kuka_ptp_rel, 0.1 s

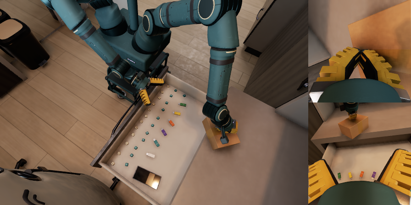R joints -32 62 19 112 132 34 -7, 331 362 333, -4 95 -31, 100 5 1, 87. L joints 58 26 0 103 92 -39 32, 276 720 286, -21 61 -76, 23 -73 -64, 0. Torso joints 14. Camera 639 516 974, -37 -20 -90, -54 84 4

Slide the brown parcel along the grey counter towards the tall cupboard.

R: PTP_REL {A1 0.00, A2 0.06, A3 0.01, A4 -0.09, A5 -0.04, A6 -0.06, A7 0.05}
R: GRIP(87.2)
L: PTP_REL {A1 -0.01, A2 0.40, A3 -0.03, A4 -0.33, A5 -0.05, A6 0.02, A7 0.07}
